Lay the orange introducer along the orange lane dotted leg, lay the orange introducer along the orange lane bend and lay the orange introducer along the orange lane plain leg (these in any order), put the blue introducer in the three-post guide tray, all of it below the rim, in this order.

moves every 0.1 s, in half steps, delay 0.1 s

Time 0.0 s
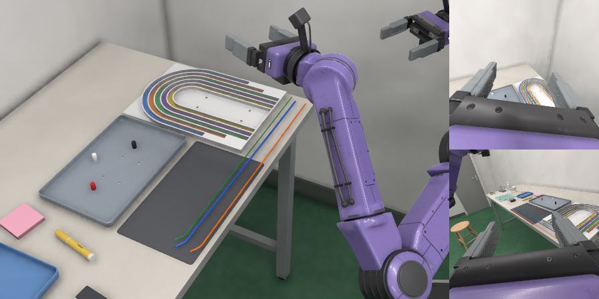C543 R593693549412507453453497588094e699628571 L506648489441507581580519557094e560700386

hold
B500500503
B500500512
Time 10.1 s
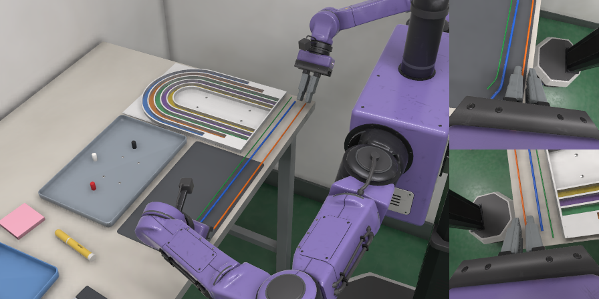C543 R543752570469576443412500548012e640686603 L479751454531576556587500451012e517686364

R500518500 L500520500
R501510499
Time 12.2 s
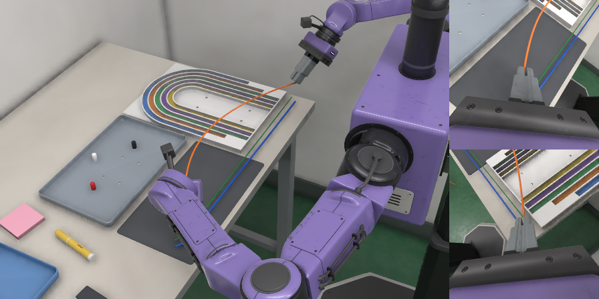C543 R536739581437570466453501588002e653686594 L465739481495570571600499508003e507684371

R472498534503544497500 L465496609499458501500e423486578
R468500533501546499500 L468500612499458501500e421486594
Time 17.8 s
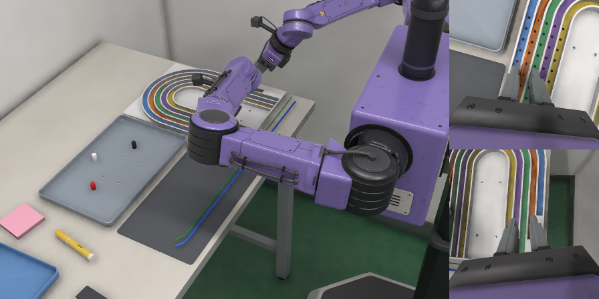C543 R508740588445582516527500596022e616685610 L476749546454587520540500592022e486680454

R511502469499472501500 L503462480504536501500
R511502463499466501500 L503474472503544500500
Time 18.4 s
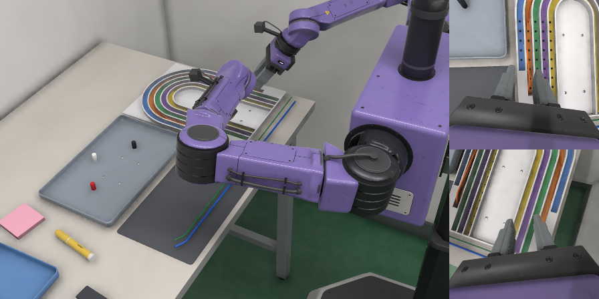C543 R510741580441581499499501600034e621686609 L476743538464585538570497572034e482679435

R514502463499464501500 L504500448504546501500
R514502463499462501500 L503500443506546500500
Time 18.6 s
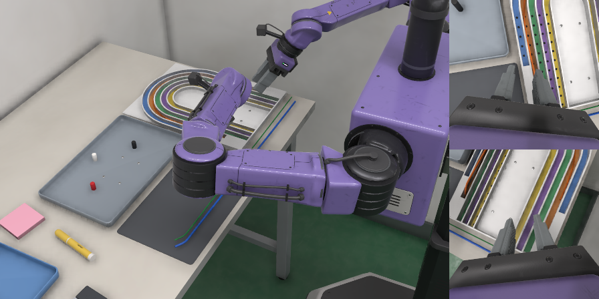C543 R512741576441580492488501599034e623686609 L477743534470585543579497561034e481680427

R514502463500462503500 L503500441506546500500
R513502462500462503500 L504500436506546500500
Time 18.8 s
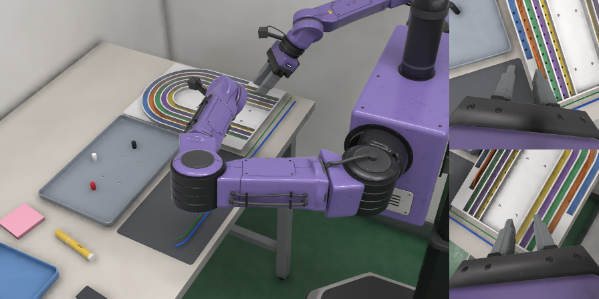C543 R513741573442580485477501597034e623686609 L477743529476584549587496549034e482681418

R515502462499464501500 L504500434504546501500
R514502463499464501500 L505500429504546501500
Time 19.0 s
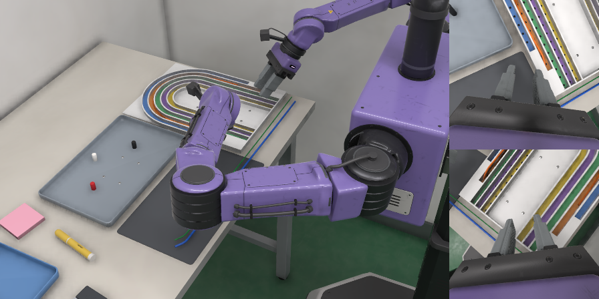C543 R514742570443579479466501594034e624686609 L477743524483583553593496537034e483681410

R515504465497464503500 L504500425506546500500
R515504465497462503500 L505500421506546500500
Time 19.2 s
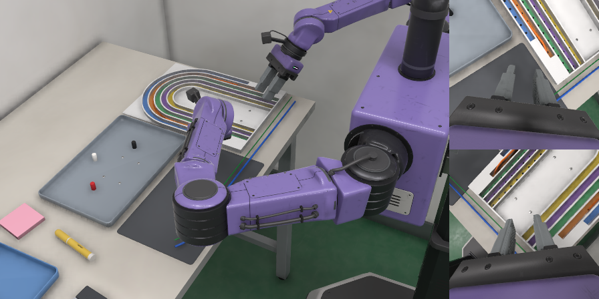C543 R515742566445579472456501590034e624686609 L478743517490582556597496523034e486682402

R517504463499462501500 L504500417506546500500
R517502463499462501500 L505500415506548500500
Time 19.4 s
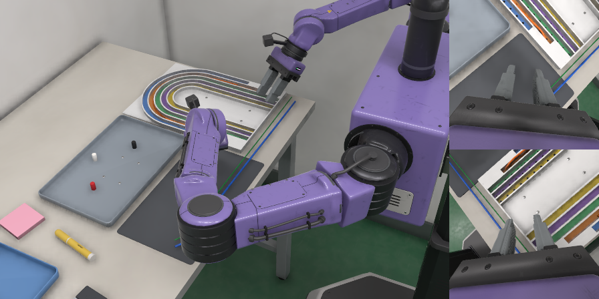C543 R517742563448578465446501584034e623686609 L478743510498581558599496509034e489683394

R515502465499464501500 L504502411506548500500
R515502465499464501500 L504502408506548500500
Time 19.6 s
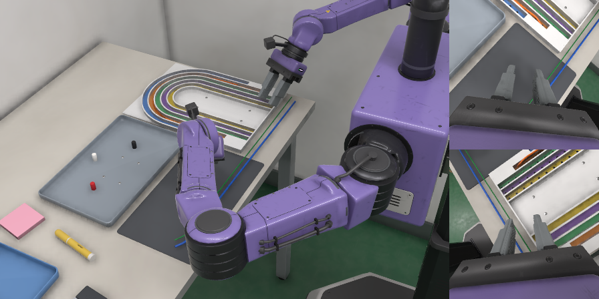C543 R518742560452578460437501577034e623686609 L479742503506580560600497495034e493684387

R515504465499464501500 L504502405506546500500
R517504466499464501500 L504500402506546500500
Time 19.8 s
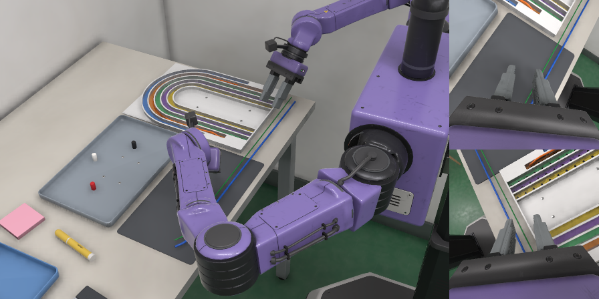C543 R519743557457578454428501570034e621686609 L479743495514579560598498481034e497684382

R518504467499464501500 L505500401506546500500
R515502470497468503500 L504502411506540500500
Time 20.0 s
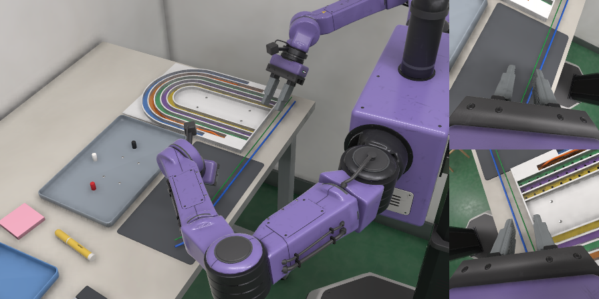C543 R521743554461577450421501562034e620686610 L479743486521578559595499468034e501685377

R513502476499474501500 L505502426504534501500
R508500486499484501500 L503502455503522500500
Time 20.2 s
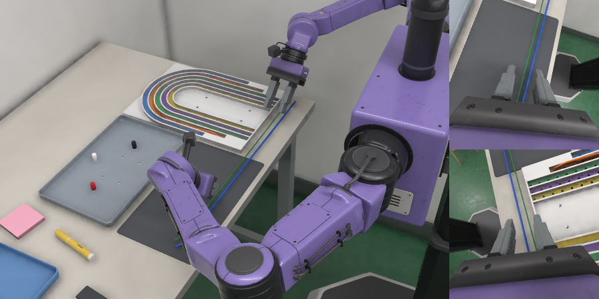C543 R522743551466577446416500554034e618686610 L479743478528577558590500457034e504685374

L501500479
R501500499
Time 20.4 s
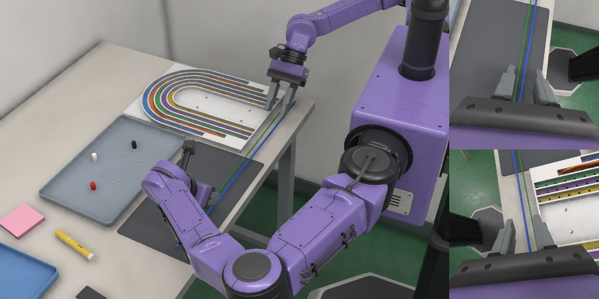C543 R523743550468577444413500550034e618686610 L480743475531576557587501451034e505685373

hold
hold
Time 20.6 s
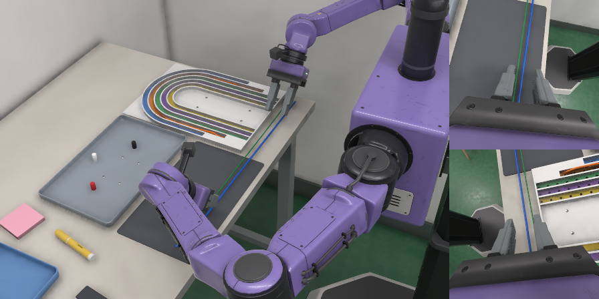C543 R523743550468576444413500549034e618686610 L480743474532576557587501450034e505685373

R500510500500500500478 L501510499499500499478
R501520499500498500500 L501522499
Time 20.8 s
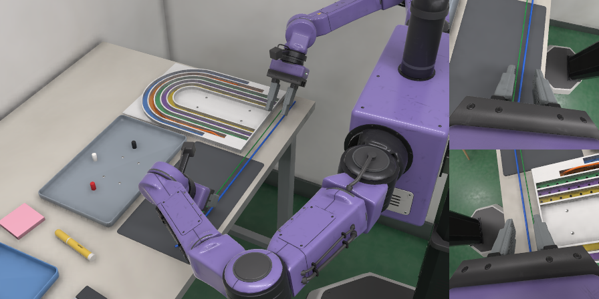C543 R523743550468576444413500549032e618686610 L480743474532576556587500450034e505685373

R503534500 L503534497
R503540500e496514499 L503540497
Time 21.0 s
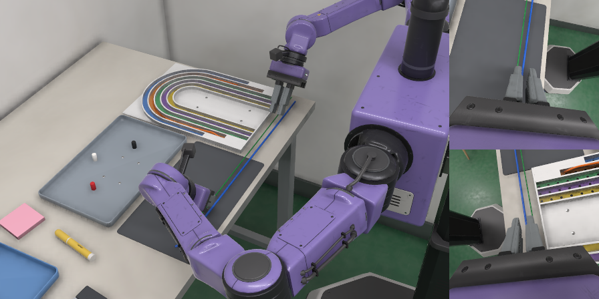C543 R523745550469576444413500549012e617687610 L480745474532576556587500450012e505686373

R500540500e494514500 L503540497
R501534499e494512500 L501534499
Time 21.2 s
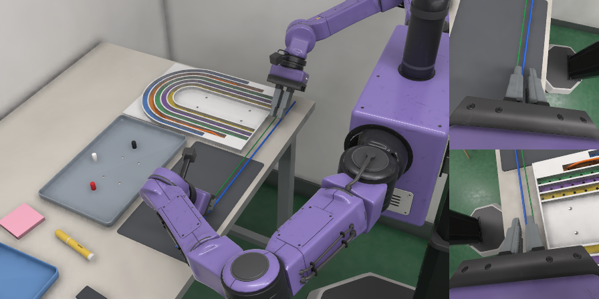C543 R523749550469576443413500548012e617688610 L480749474532576556587500450012e504686374

R500526500e494506500 L503526500
R501518501e496508499 L504518499
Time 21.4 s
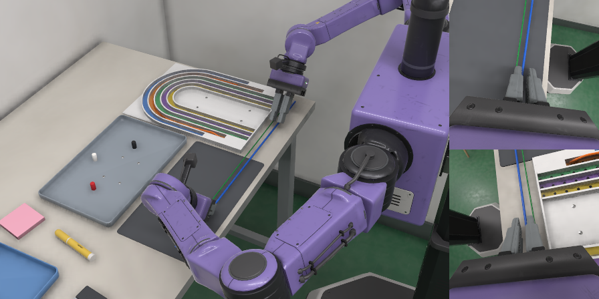C543 R523752550469576443413500548012e616689610 L480752474532576556587500450012e504686374

R500510500e500506500 L504510499
Re500504500
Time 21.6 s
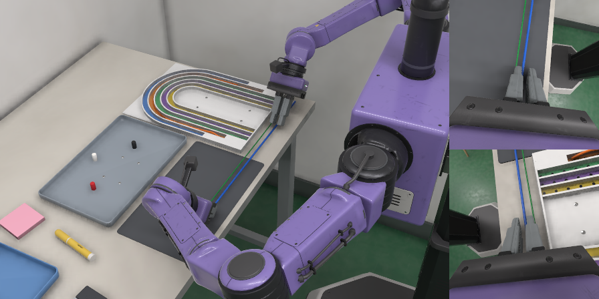C543 R523753550469576443413500548012e616689610 L480753474532576556587500450012e504686374

hold
hold
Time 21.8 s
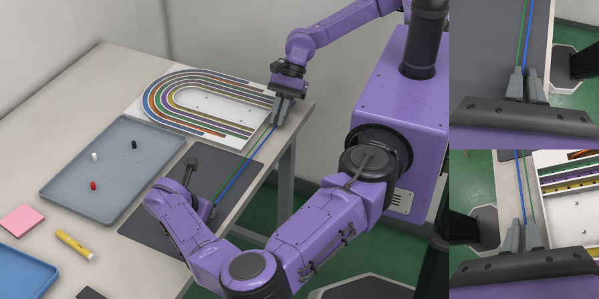C543 R523754550469576443413500548012e616689610 L480753474532576556587501450012e504687374

R501502499500500500496 L504506499499500499496
L506506497
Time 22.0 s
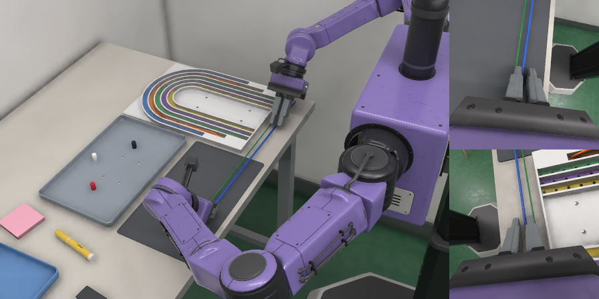C543 R523754550469576443413500549012e616689610 L480753474532576557587501450012e504687374

R499502499500500500497
L506506497499500499497
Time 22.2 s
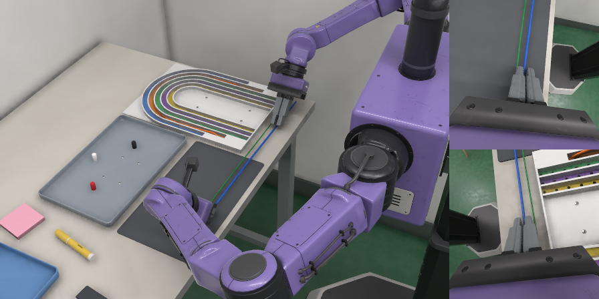C543 R524754550468576443413500548003e616689610 L481753474531576557587501451007e504687373

hold
hold
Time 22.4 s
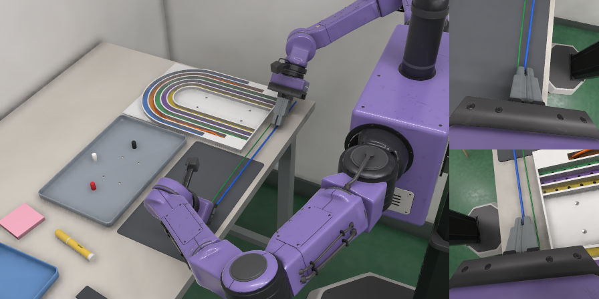C543 R524754550469576443413500548003e616689610 L481753474531576557587501451003e505687373

hold
L501498499
L504494499
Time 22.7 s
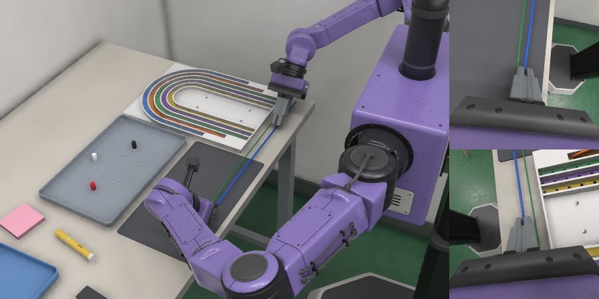C543 R523754550469576443413500548003e616689610 L481753474531576557587501451003e505687373

L510494496499496499500
L514498491500492500500
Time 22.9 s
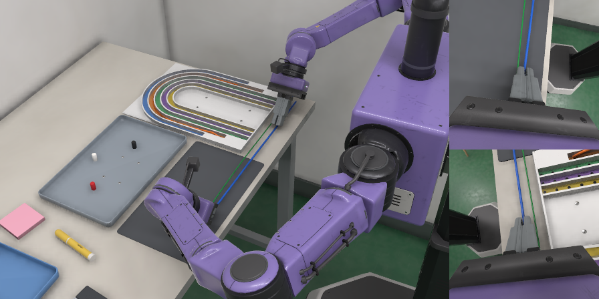C543 R523754550469576443413500548003e616689610 L481752473532576556587500451003e505686373

L513502493500492500500
L507504496500496500510
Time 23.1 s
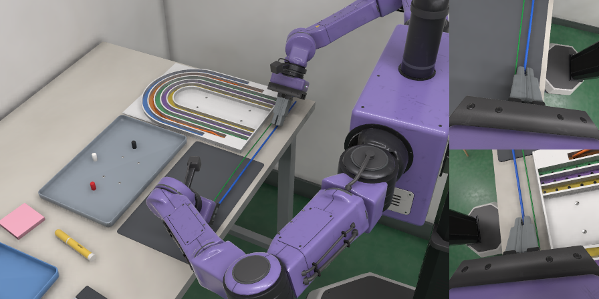C543 R523754550469576443413500548003e616689610 L483752473530576557588500453003e507687371

L503504500500500500509
L500502500
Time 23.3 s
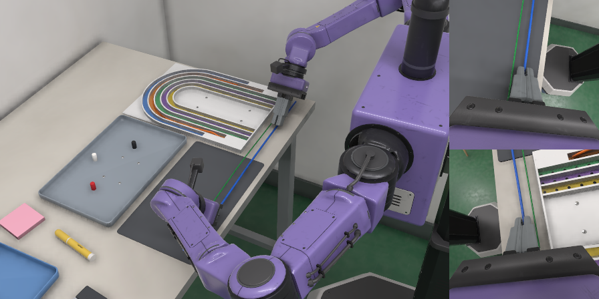C543 R523754550469576444413500548003e616689610 L483752472529576557589500454013e507687371

hold
hold
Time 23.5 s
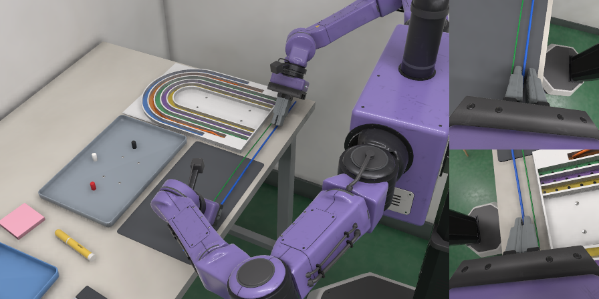C543 R523754550469576444413500548003e616689610 L483753472530576557589500454012e507687371

L500504500
L500506500
hold
